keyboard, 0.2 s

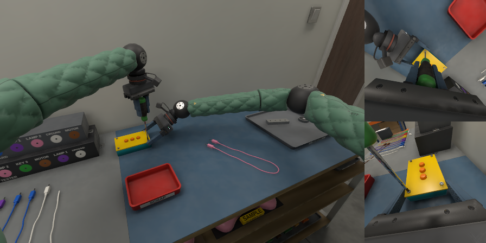R -183 454 645, -81 47 -35, -39 0 92, 100. L -170 306 608, 0 100 0, -63 0 -77, 30. Base. Camera 487, -2 51 86, 100 4 0

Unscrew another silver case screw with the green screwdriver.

R> x12 L> e8 x20
